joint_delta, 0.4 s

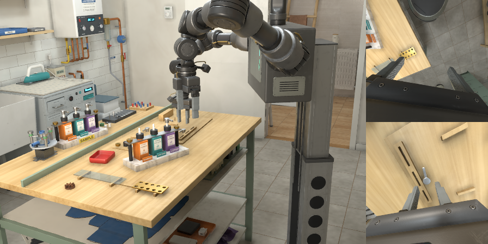R joints 89 59 -120 108 -60 -9 -98, 426 -419 76, 0 1 -100, 81 -58 0, 41. L joints 129 43 -120 129 -71 21 -165, 420 291 335, 0 0 -100, -39 92 0, 110. Torso joints 864. Base. Camera 454 1598 709, -1 -95 -30, -100 2 -3

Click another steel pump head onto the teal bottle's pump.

R483494499489514493496500 L500499500500500500500500 B500500500
